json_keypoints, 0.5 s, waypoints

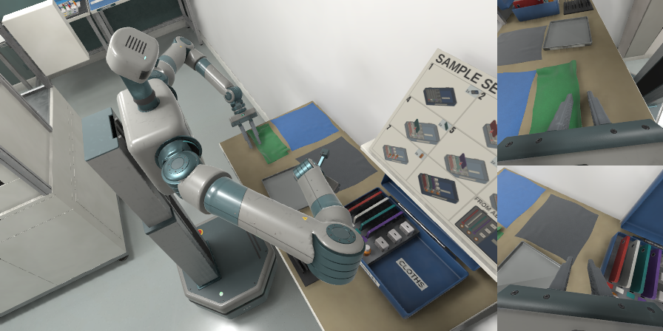R 522 -269 109, 47 18 -87, 35 -94 0, 38. L 388 173 18, 1 -67 -74, -100 -1 0, 36. Base. Camera 135 -803 1078, 12 63 -77, 90 -40 -18
{"right": {"points": [465.5, -290.3, 212.9, 511.8, -242.0, 109.2, 531.9, -296.0, 109.0]}, "left": {"points": [386.9, 254.4, 106.8, 360.0, 173.2, 18.0, 416.3, 173.8, 18.3]}, "base": [0.0, 0.0, 0.000]}

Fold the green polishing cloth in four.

{"right": {"points": [465.8, -290.4, 212.8, 512.0, -242.1, 109.1, 532.1, -296.1, 109.0]}, "left": {"points": [395.3, 254.8, 105.4, 381.3, 173.9, 16.5, 410.5, 174.3, 16.5]}}
